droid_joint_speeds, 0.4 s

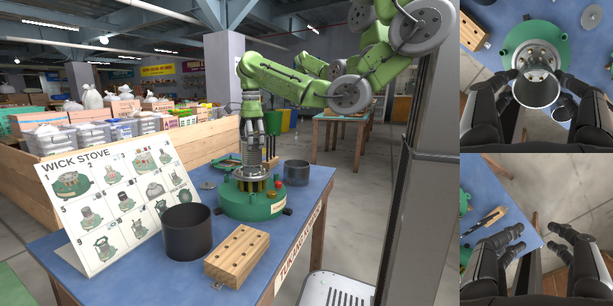R joints 43 -21 90 42 122 145 -156, 381 -472 1059, 0 1 -100, -57 -82 0, 37, tips 18 -27 147, 18 26 147, -18 27 146, -18 -27 147. L joints -7 -38 68 83 119 149 -101, 387 159 993, 1 0 -100, 67 -74 1, 56, tips 19 35 146, 18 -36 146, -18 -38 146, -18 37 146. Torso joints 830. Base. Camera 49 854 1186, 50 -82 -28, -86 -51 -4

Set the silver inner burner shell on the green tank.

[0.00, 0.00, 0.00, 0.00, 0.00, 0.00, 0.00, 0.71, 0.000, 0.000, 0.000, 0.000, 0.000, 0.000, 0.000, 0.000, 0.000, 0.000, 0.000, 0.000, -0.01, 0.08, -0.22, 0.07, 0.11, -0.17, 0.14, 0.67, 0.000, 0.000, 0.000, 0.000, 0.000, 0.000, 0.000, 0.000, 0.000, 0.000, 0.000, 0.000, 0.000, 0.000, 0.000, 0.000]
